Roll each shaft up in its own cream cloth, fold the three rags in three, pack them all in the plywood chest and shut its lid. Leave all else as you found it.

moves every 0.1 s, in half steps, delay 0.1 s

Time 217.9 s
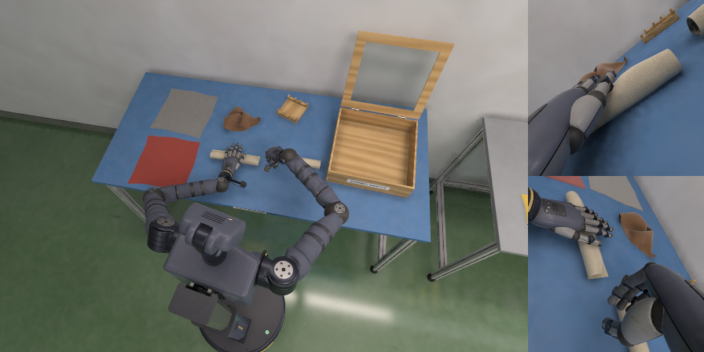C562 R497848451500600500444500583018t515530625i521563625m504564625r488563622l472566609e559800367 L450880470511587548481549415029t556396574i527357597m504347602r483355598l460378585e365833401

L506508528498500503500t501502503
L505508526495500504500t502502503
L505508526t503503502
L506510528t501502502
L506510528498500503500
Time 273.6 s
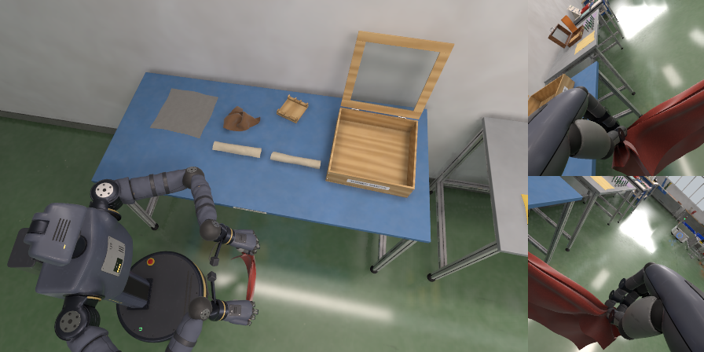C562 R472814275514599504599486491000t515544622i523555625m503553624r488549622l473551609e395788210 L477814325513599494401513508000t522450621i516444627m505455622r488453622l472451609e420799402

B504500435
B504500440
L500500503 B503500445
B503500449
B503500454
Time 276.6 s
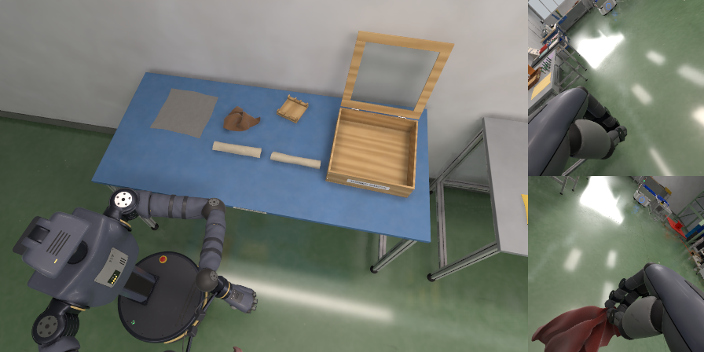C562 R454814235515599500592486464000t515544622i523555626m503553624r488549622l473551609e362788194 L472814282511599491407514535000t522450621i516444627m505455622r488449622l472447609e439799371

hold
hold
hold
hold
hold
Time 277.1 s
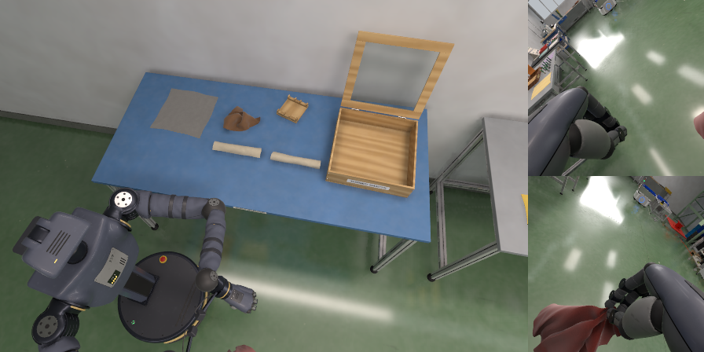C562 R454814235515599500592486464000t515544622i523555626m503553624r488549622l473551609e362788194 L472814282511599491407514535000t522450621i516444627m505455622r488449622l472447609e439799371

hold
hold
hold
hold
hold
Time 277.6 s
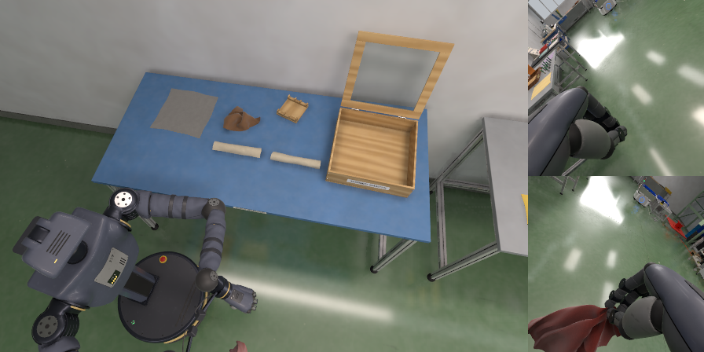C562 R454814235515599500592486464000t515544622i523555626m503553624r488549622l473551609e362788194 L472814282511599491407514535000t522450621i516444627m505455622r488449622l472447609e439799371

hold
hold
hold
hold
hold
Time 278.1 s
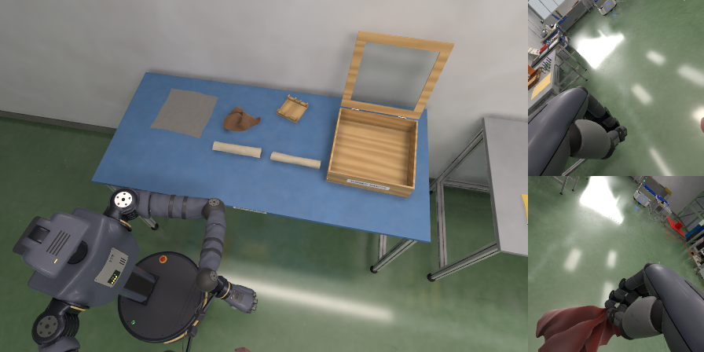C562 R454814235515599500592486464000t515544622i523555626m503553624r488549622l473551609e362788194 L472814282511599491407514535000t522450621i516444627m505455622r488449622l472447609e439799371

hold
hold
hold
hold
hold
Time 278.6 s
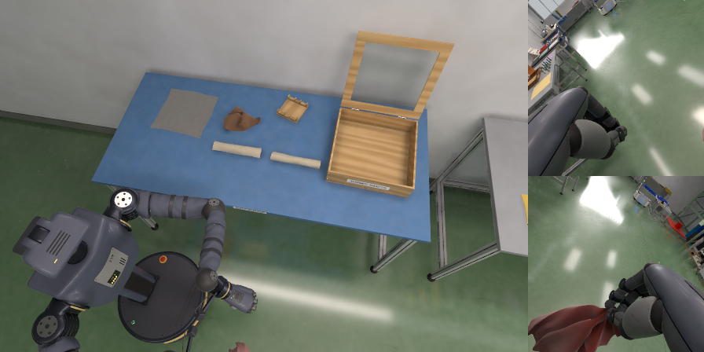C562 R454814235515599500592486464000t515544622i523555626m503553624r488549622l473551609e362788194 L472814282511599491407514535000t522450621i516444627m505455622r488449622l472447609e439799371

hold
hold
hold
hold
hold
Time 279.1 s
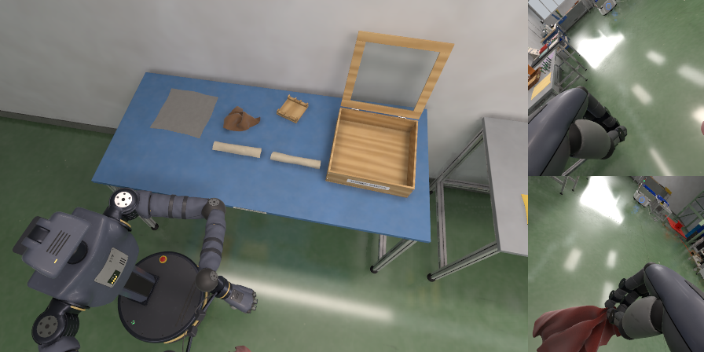C562 R454814235515599500592486464000t515544622i523555626m503553624r488549622l473551609e362788194 L472814282511599491407514535000t522450621i516444627m505455622r488449622l472447609e439799371

hold
hold
hold
hold
hold
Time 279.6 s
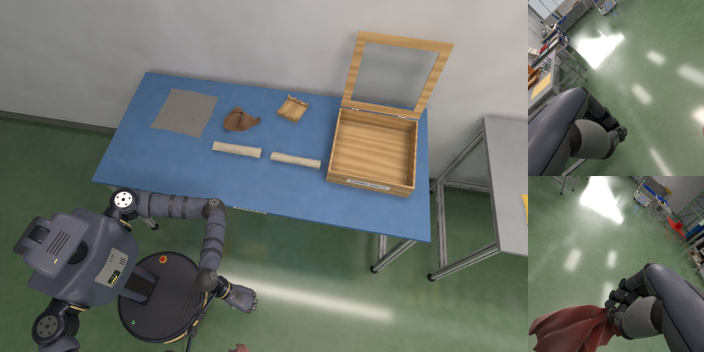C562 R454814235515599500592486464000t515544622i523555626m503553624r488549622l473551609e362788194 L472814282511599491407514535000t522450621i516444627m505455622r488449622l472447609e439799371

hold
hold
hold
hold
hold
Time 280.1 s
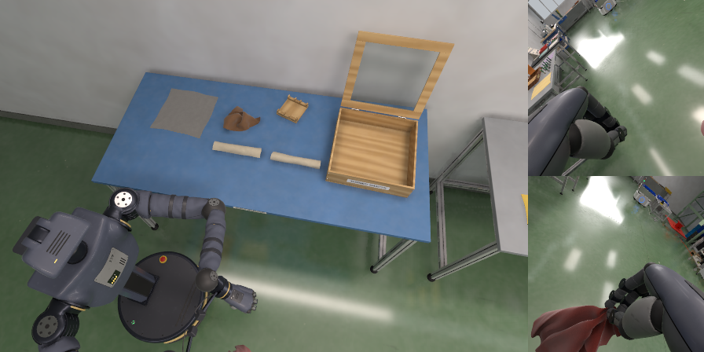C562 R454814235515599500592486464000t515544622i523555626m503553624r488549622l473551609e362788194 L472814282511599491407514535000t522450621i516444627m505455622r488449622l472447609e439799371

hold
hold
hold
hold
hold
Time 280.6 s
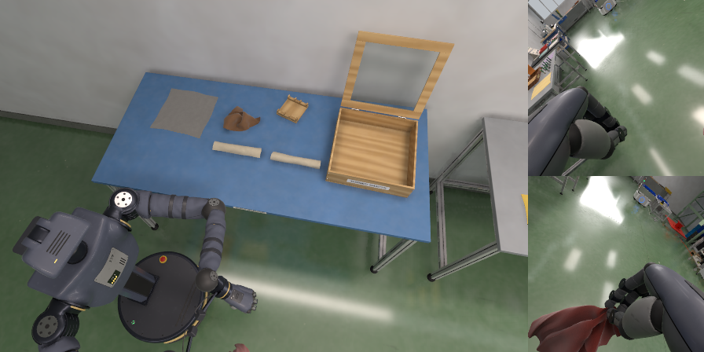C562 R454814235515599500592486464000t515544622i523555626m503553624r488549622l473551609e362788194 L472814282511599491407514535000t522450621i516444627m505455622r488449622l472447609e439799371

hold
hold
hold
hold
hold
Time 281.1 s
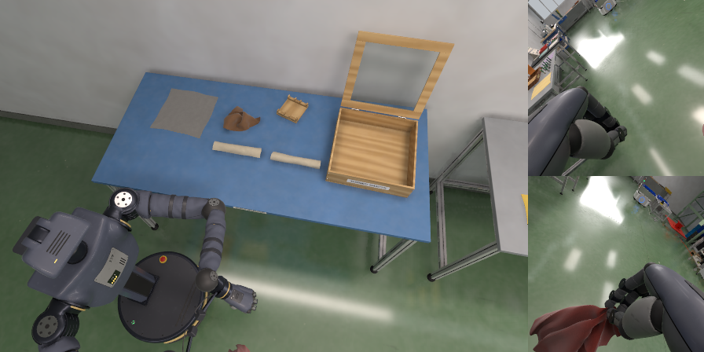C562 R454814235515599500592486464000t515544622i523555626m503553624r488549622l473551609e362788194 L472814282511599491407514535000t522450621i516444627m505455622r488449622l472447609e439799371

hold
hold
hold
hold
hold
hold
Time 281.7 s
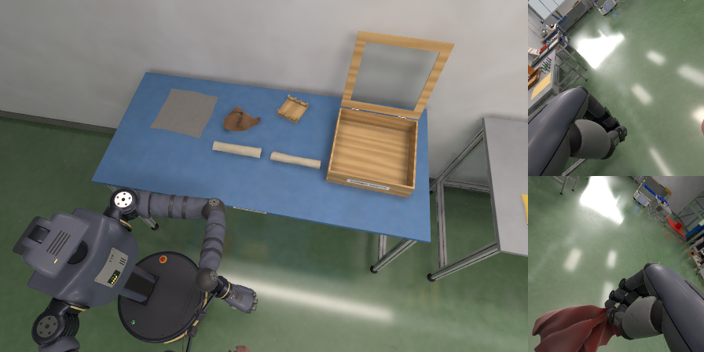C562 R454814235515599500592486464000t515544622i523555626m503553624r488549622l473551609e362788194 L472814282511599491407514535000t522450621i516444627m505455622r488449622l472447609e439799371

hold
hold
hold
hold
hold
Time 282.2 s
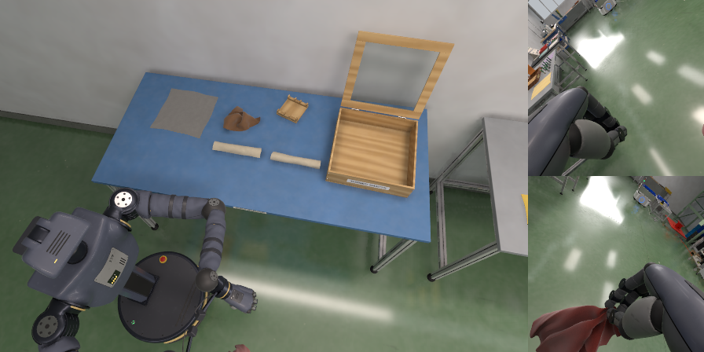C562 R454814235515599500592486464000t515544622i523555626m503553624r488549622l473551609e362788194 L472814282511599491407514535000t522450621i516444627m505455622r488449622l472447609e439799371

hold
hold
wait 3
B500500501
B500500506
B501500512
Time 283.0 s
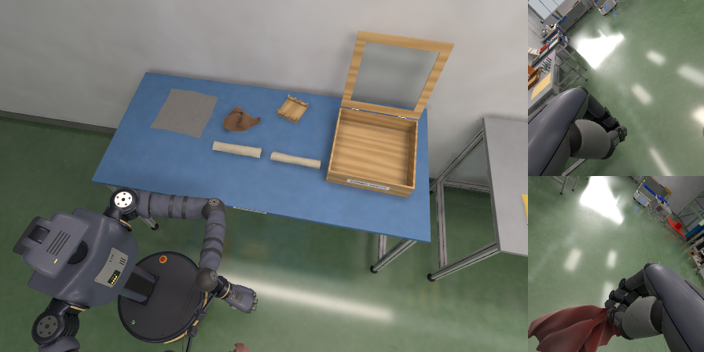C562 R454814235515599500592486465000t515544622i523555626m503553624r488549622l473551609e363788194 L472814283511599491407514535000t522450621i516444627m505455622r488449622l472447609e439799372

B501500519
B501500525
R502500504 L500500503 B501500532
B501500537
L500500503 B502500543
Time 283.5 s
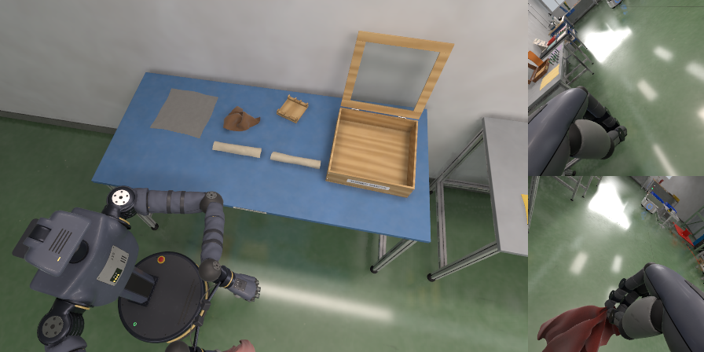C562 R462814248515599501595486473000t515544622i523555626m503553624r488549622l473551609e377788199 L476814296512599492405514527000t522450621i516444627m505455622r488449622l472447609e434799384

L500500503 B502500548
B502500553
B502500558
B502500563
R500498503 B503500567
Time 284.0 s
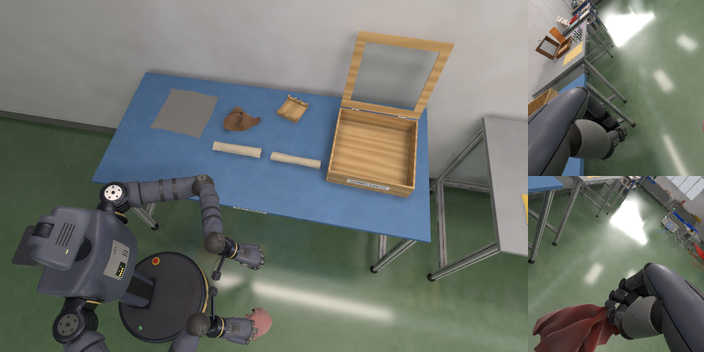C562 R476814276514599504599486493000t515544622i523555625m503553624r488549622l473551609e403788212 L480814327513599494401513507000t522450621i516444627m505455622r488449622l472447609e421799405

B503500570
L500500503 B503500573
B503500577
B503500579
B503500581
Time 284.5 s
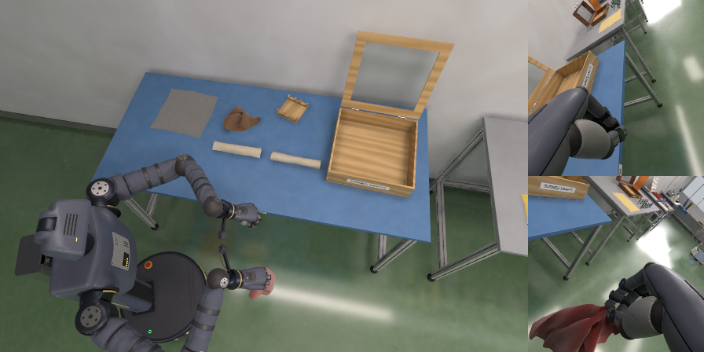C562 R485814320513599508597486520000t515544622i523555625m503553624r488549622l473551609e433788239 L475814370514599498403513479000t522450621i516444627m505455622r488449622l472447609e396799429

B503500583
B503500584
B504500585
B504500585
B503500584
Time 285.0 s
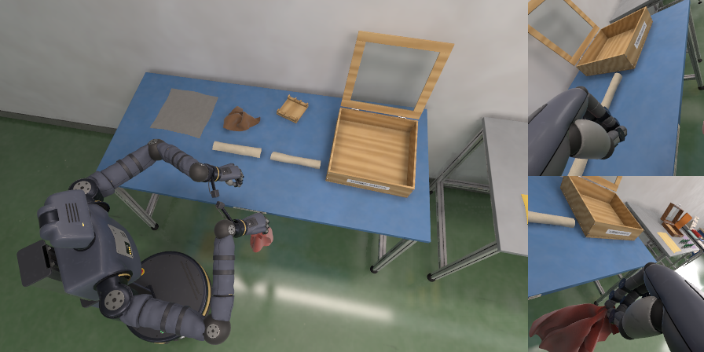C562 R480814371510599512586486550000t515544622i523555625m503553624r488549622l473551609e457788278 L455814415514599503414513450000t522450621i516444627m505455622r488449622l472447609e361799447

B503500583
B503500582
B503500581
B503500578
B504500575
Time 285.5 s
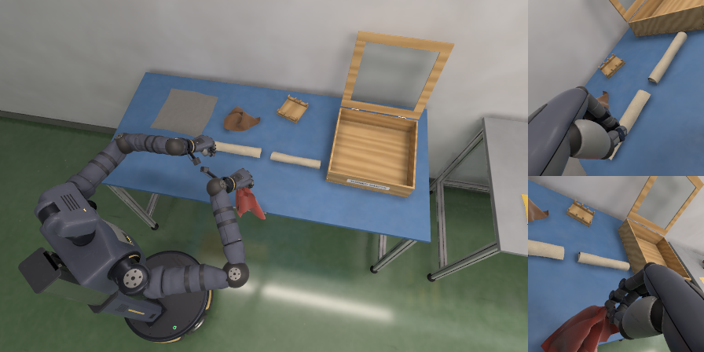C562 R460814417506599514566486574000t515544622i523555625m503553624r488549622l473551609e466788321 L422814451513599507434513426000t522450621i516444627m505455622r488449622l472447609e324799452

B503500572
B503500568
B503500564
B503500559
B502500554
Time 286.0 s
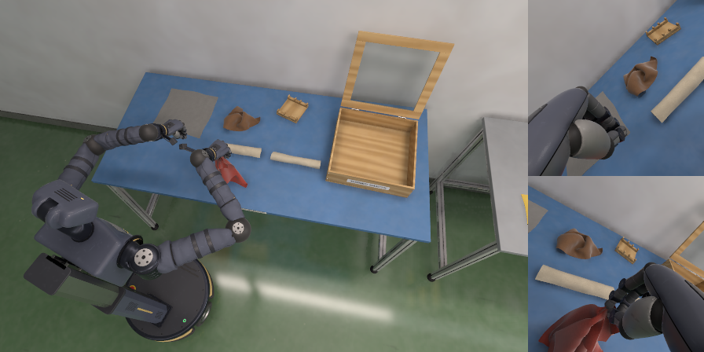C562 R433814449502599515545486588000t515545622i523555625m503553624r488549622l473551609e464788357 L387814472510599510455513412000t522450621i516444627m505455622r488449622l472447609e293799448

B502500549
B502500544
L501498498 B501500539
R501500498 B501500533
R502500497 B501500526
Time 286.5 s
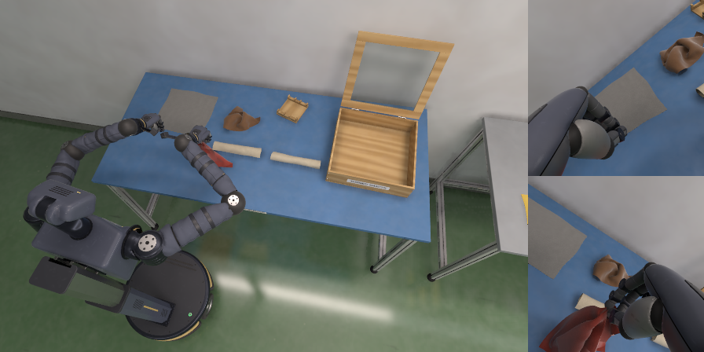C562 R411814466499599515529486595000t515545622i523555625m503553624r488549622l473551609e458788379 L362814481509599511471513405000t522450621i516444627m505455622r488449622l472447609e275799441

L501500498 B501500520
L504500498 B501500514
R502500497 B501500508
hold
hold
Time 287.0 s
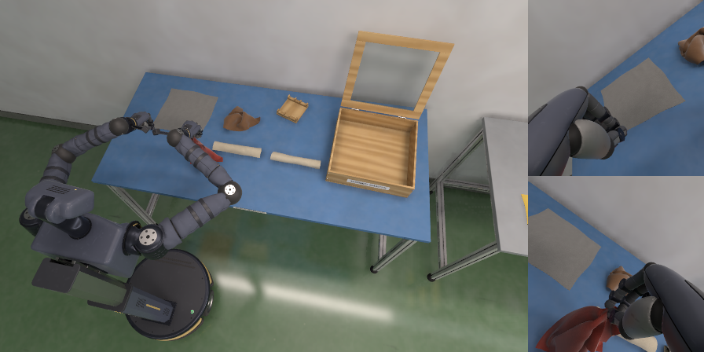C562 R403814470498599515523486596000t515545622i523555625m503553624r488549622l473551609e456788384 L354814483508599512477513404000t522450621i516444627m505455622r488449622l472447609e270799438

R500498500
hold
hold
L500500500
hold
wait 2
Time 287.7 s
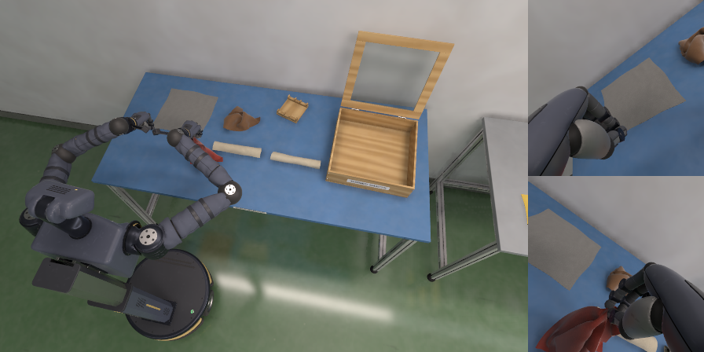C562 R403814470498599515524486596000t515545622i523555625m503553624r488549622l473551609e456788384 L354814483508599512477514404000t522450621i516444627m505455622r488449622l472447609e270799439

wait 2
R499486502 L492504497503508500500
R496472502500498500500 L486506492504514498500t496495497i504513495m499493502r499493501l499493501
R493466502 L482508491504516498500t494519503i504495499m499475504r499482501l498482502
R493466502500498500500 L482508491506518499500t493537504i502475499m499464503r500471501l499473501
R498466503 L482508491506518499500t494535504i501475500m500473501r501478499
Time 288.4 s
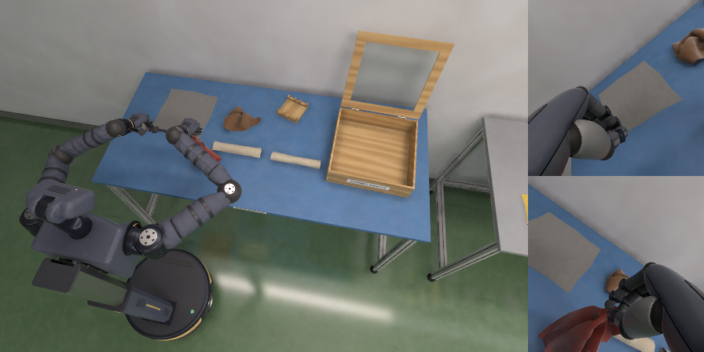C562 R403809471498599515523486596000t515545622i523555625m503553624r488549622l473551609e455785386 L351816481510599514467517407001t519458622i519443626m504440625r487438623l471435611e263802437

R498466503500498500500 L483508492504518501500t498526501i501480500m500485500l500487499
R498468503 L483508492504518501500i502490499m500493499r500492499l502491498
R496468502 L483508492504518498500
R496466502500498500500 L482508491504516498500
R496466502 L482508491506516499500
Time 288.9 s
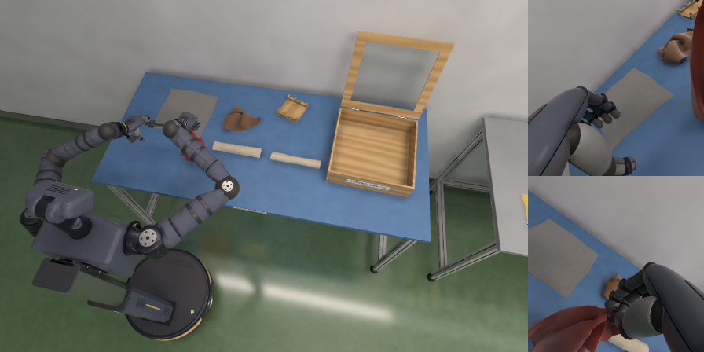C562 R402800472498599515521486597000t515545622i523555625m503553624r488549622l473551609e453781388 L347818479513598517452521415059t515490624i521416625m504416625r487416622l472414609e254804434

R496468502500498500500 L485506491506518499500
R498468503 L485508491504518498500
R496466505500498500500 L483508492504516498500
R495470504e495480504 L483508492503516500500
R497482500 L489504494503510500500
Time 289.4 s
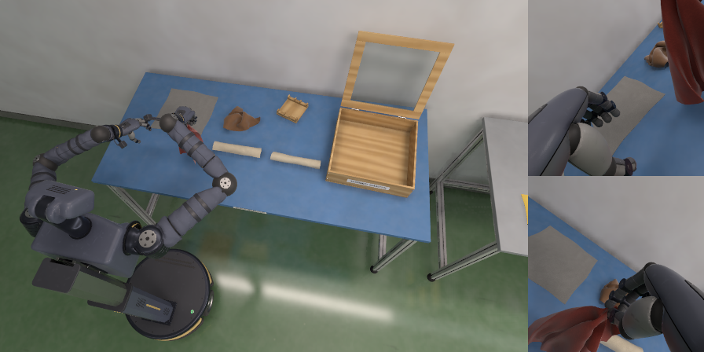C562 R401791473498599515519486597000t515545622i523555625m503553624r488549622l473551609e451777390 L343820477516597519439525425060t515491624i521415625m504416625r487415622l473413609e245806430

hold
R503498500 L502500501
hold
hold
hold
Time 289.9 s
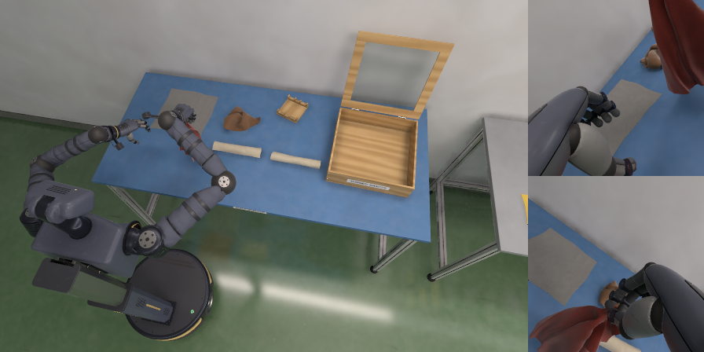C562 R401789473498599515519486597000t515545622i523555625m503553624r488549622l473551609e451776390 L342821476517597520437526427060t515491624i521415625m504416625r487415622l473413609e244807429

R498500499
hold
hold
hold
hold
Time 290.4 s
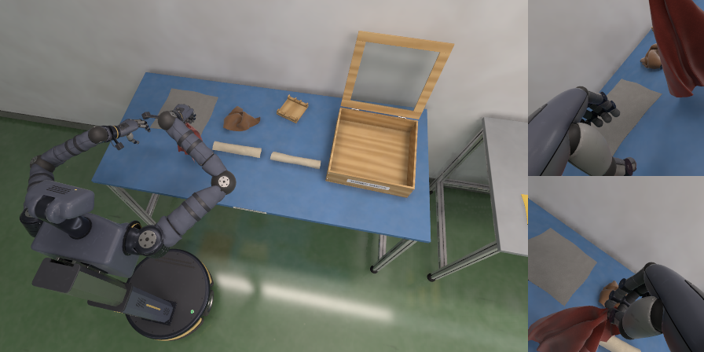C562 R401789473498599515519486597000t515545622i523555625m503553624r488549622l473551609e451776390 L342821476517597520437526427060t515491624i521415625m504416625r487415622l473413609e244807429

hold
hold
hold
hold
hold
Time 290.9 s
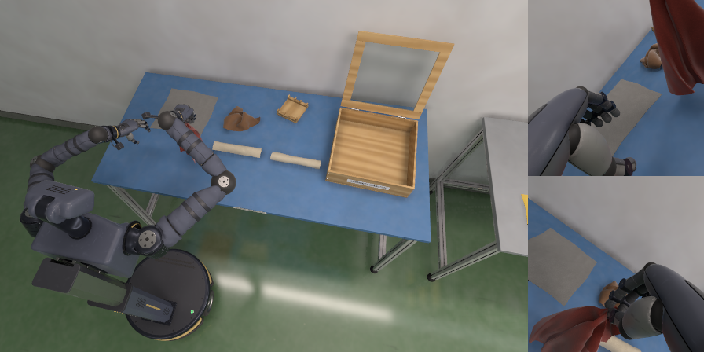C562 R401789473498599515519486597000t515545622i523555625m503553624r488549622l473551609e451776390 L342820476517597520437526427060t515491624i521415625m504416625r487415622l473413609e244807429

hold
hold
hold
hold
hold
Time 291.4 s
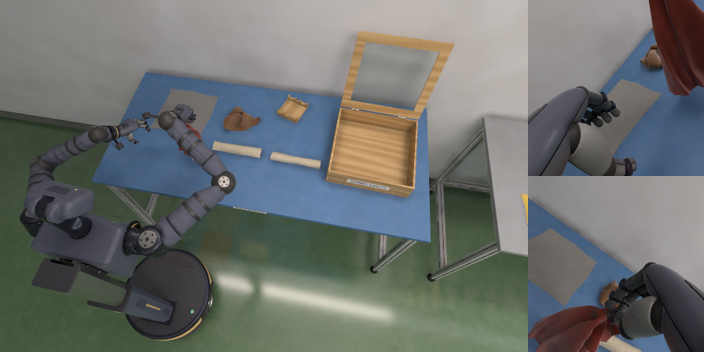C562 R401789473498599515519486597000t515545622i523555625m503553624r488549622l473551609e451776390 L342820476517597520437526427060t515491624i521415625m504416625r487415622l473413609e244807429

hold
hold
hold
hold
hold
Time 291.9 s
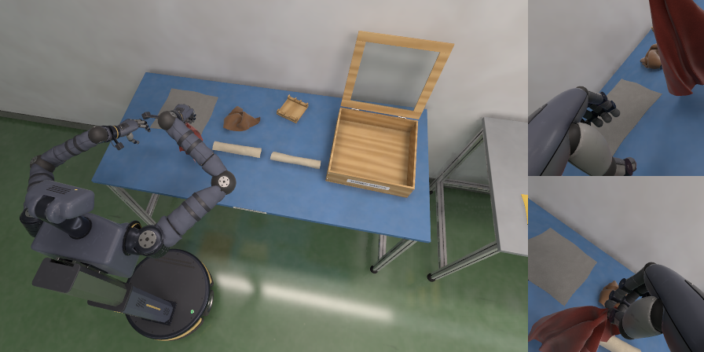C562 R401789473498599515519486597000t515545622i523555625m503553624r488549622l473551609e451776390 L342820476517597520437526427060t515491624i521415625m504416625r487415622l473413609e244807429

hold
hold
hold
hold
hold
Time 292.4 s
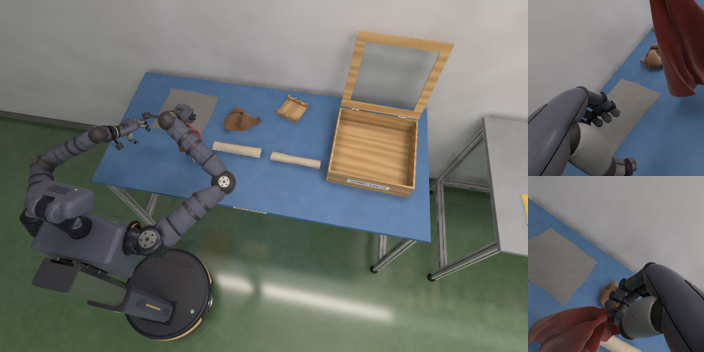C562 R401789473498599515519486597000t515545622i523555625m503553624r488549622l473551609e451776390 L342820476517597520437526427060t515491624i521415625m504416625r487415622l473413609e244807429

hold
hold
hold
hold
hold
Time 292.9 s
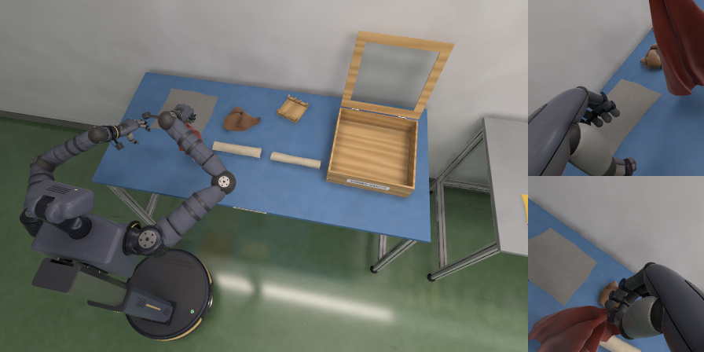C562 R401789473498599515519486597000t515545622i523555625m503553624r488549622l473551609e451776390 L342820476517597520437526427060t515491624i521415625m504416625r487415622l473413609e244807429

hold
hold
hold
hold
hold
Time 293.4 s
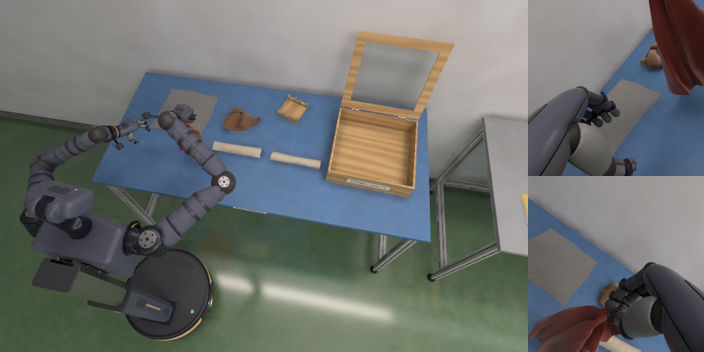C562 R401789473498599515519486597000t515545622i523555625m503553624r488549622l473551609e451776390 L342820476517597520437526427060t515491624i521415625m504416625r487415622l473413609e244807429

hold
hold
hold
hold
hold
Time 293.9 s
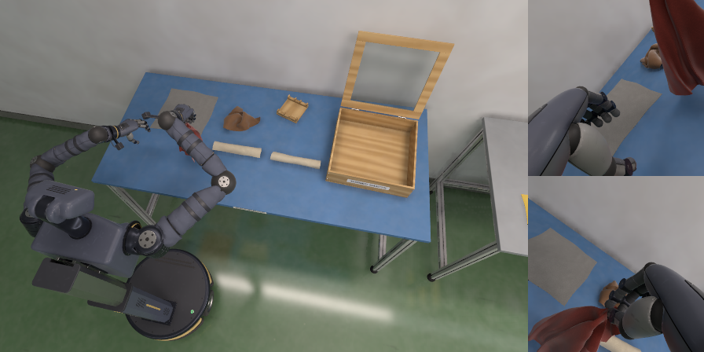C562 R401789473498599515519486597000t515545622i523555625m503553624r488549622l473551609e451776390 L342820476517597520437526427060t515491624i521415625m504416625r487415622l473413609e244807429

hold
hold
hold
hold
hold
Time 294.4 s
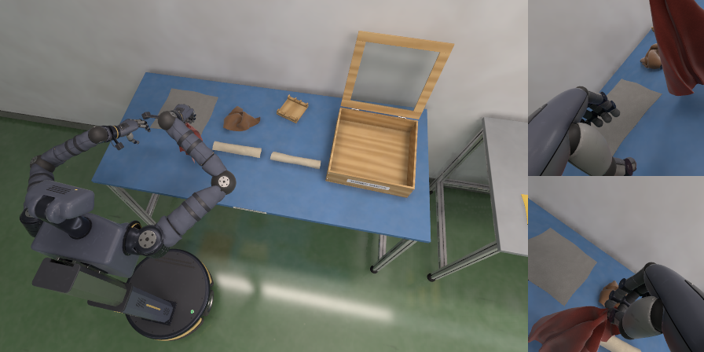C562 R401789473498599515519486597000t515545622i523555625m503553624r488549622l473551609e451776390 L342820476517597520437526427060t515491624i521415625m504416625r487415622l473413609e244807429

hold
hold
hold
hold
hold
